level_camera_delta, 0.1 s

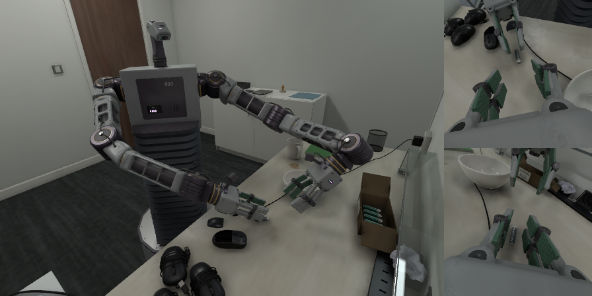R 100 493 569, 90 44 4, 5 0 -100, 30. L 215 456 573, -70 71 -4, -6 0 100, 61. Camera 544, -2 42 91, 100 4 0

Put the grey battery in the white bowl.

R467481499500504503506 L500500500
